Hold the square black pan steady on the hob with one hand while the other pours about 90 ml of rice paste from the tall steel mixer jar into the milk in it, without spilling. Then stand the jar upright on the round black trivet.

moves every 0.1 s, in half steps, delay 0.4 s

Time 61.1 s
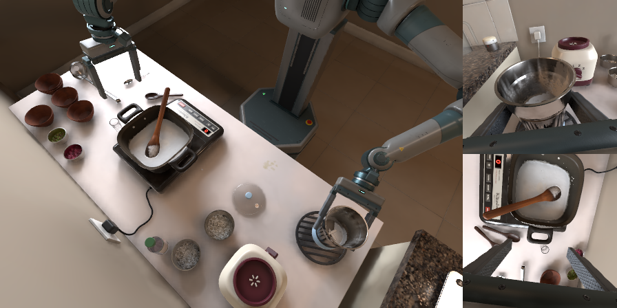C563 R408649391489599487435483426122e446579481 L577680274453542423415500552101e678619364

hold
hold
hold
hold
hold
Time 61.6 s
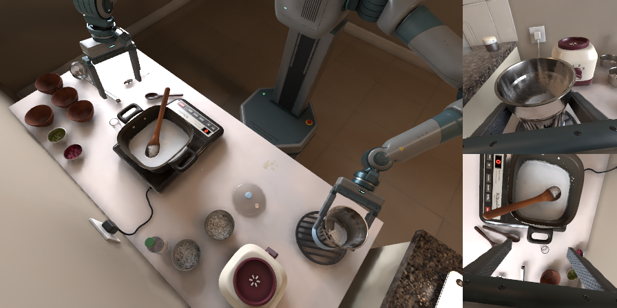C563 R408649391489599487435483426122e446579481 L577680274453542423415500552101e678619364

hold
hold
L500506504
L500520504498502501500
L500532504
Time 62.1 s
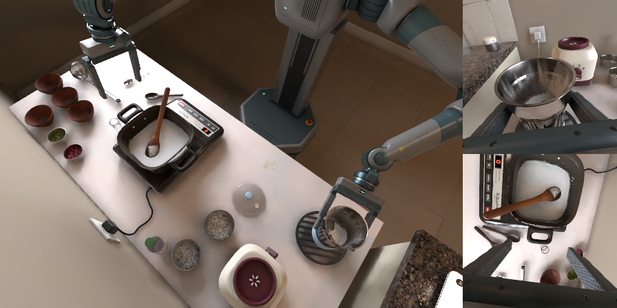C563 R408649391489599487435483426122e446579481 L577680274453542423415500552101e678619364

L501536502
L500532504
L499524503
L500512504
hold
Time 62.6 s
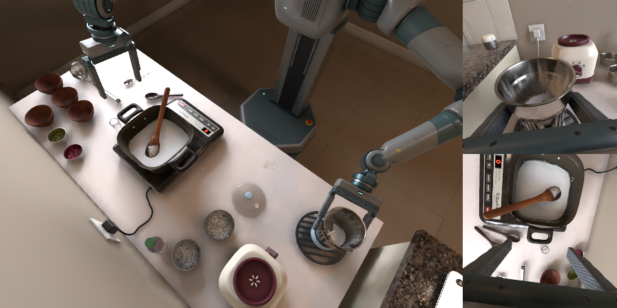C563 R408649391489599487435483426122e446579481 L577685274452542423415500553101e678620364

hold
hold
hold
L499496503497500499527
hold
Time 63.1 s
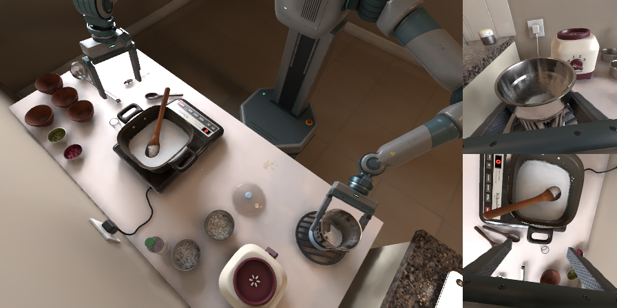C563 R408649391489599487435483426122e446579481 L577689274452542423415500553101e677623364

hold
hold
hold
hold
hold
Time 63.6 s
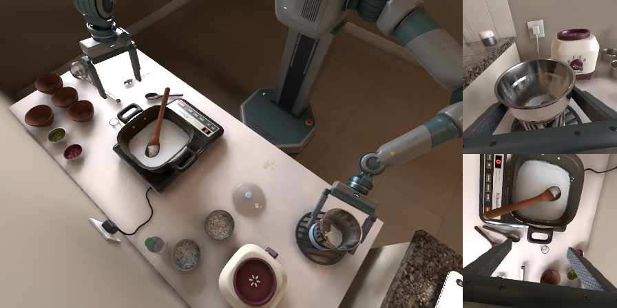C563 R408649392489599487435483426122e446579481 L577689274452541422415501553128e677623364

R500498504 L506492513
L515486526
L529476548
L540466569
L553454589
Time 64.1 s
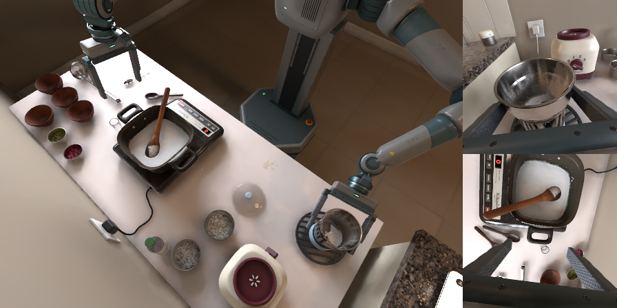C563 R408649391489599487435483426122e446579481 L577689274452541423415501553128e677623364

L561442601500500500500
L564432606
L563426605
L557424599
L550424589
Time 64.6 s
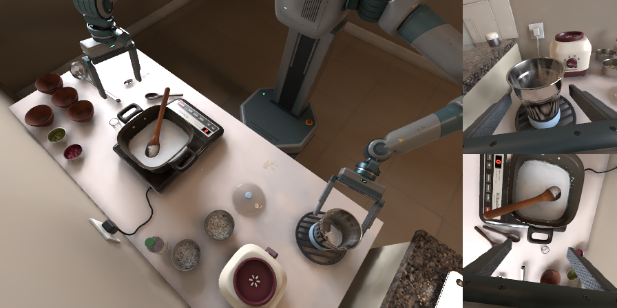C563 R408649392489599487435483426122e446579481 L585684286452541422415501553128e686620369

L540436572
L529448553
L519468533
hold
hold
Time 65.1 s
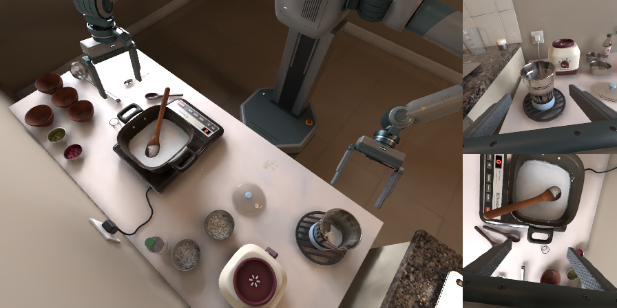C563 R408649392489599487435483426122e446579481 L597669306452541422415501553128e703612383

hold
hold
hold
hold
hold
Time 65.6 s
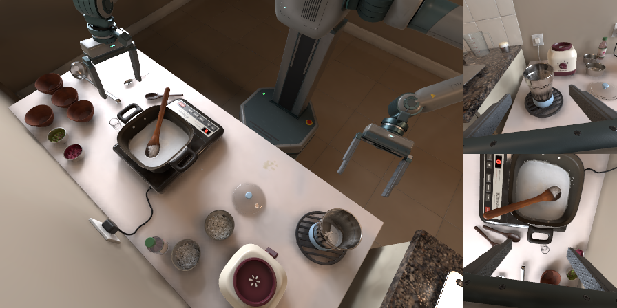C563 R408649392489599487435483426122e446579481 L600664311452541422415501553128e709609390

hold
hold
hold
hold
hold
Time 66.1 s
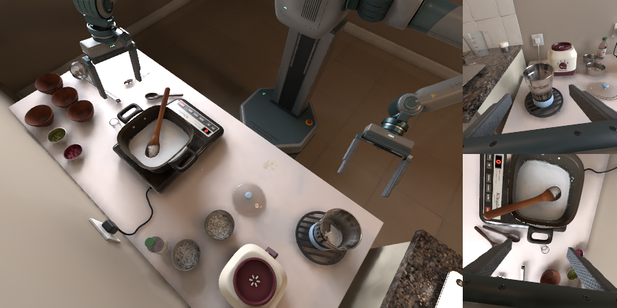C563 R408649392489599487435483426122e446579481 L600664311452541422415501553128e709609390

hold
hold
hold
hold
hold
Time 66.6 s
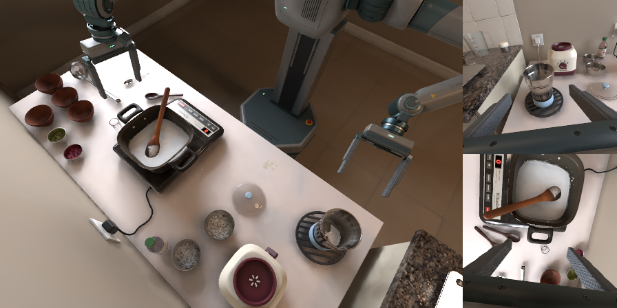C563 R408649392489599487435483426122e446579481 L600664311452541422415501553128e709609390

hold
hold
hold
hold
hold
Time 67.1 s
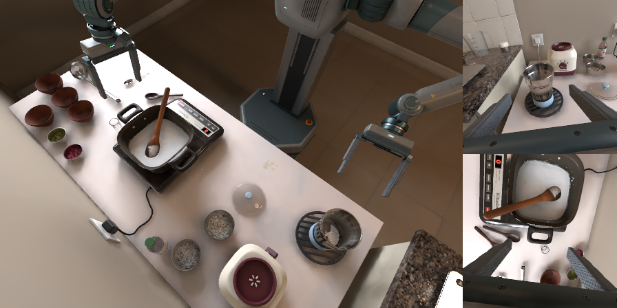C563 R408649392489599487435483426122e446579481 L600664311452541422415501553128e709609390

hold
hold
hold
hold
hold
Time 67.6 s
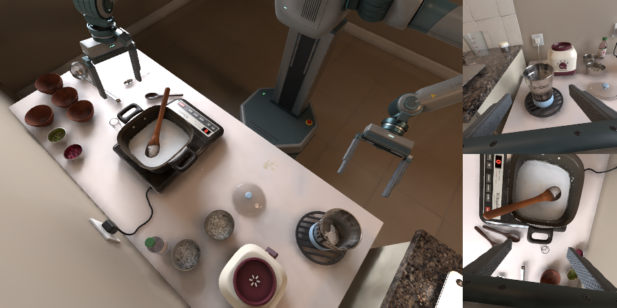C563 R408649392489599487435483426122e446579481 L600664311452541422415501553128e709609390

hold
hold
hold
hold
hold
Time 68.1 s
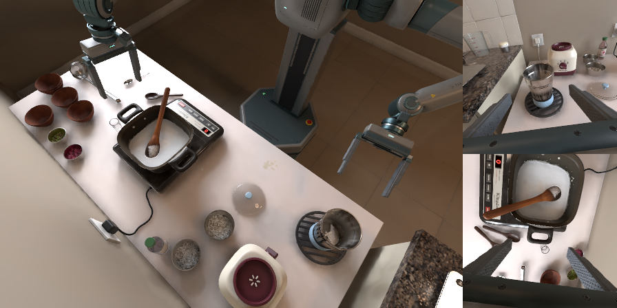C563 R408649392489599487435483426122e446579481 L600664311452541422415501553128e709609390

done
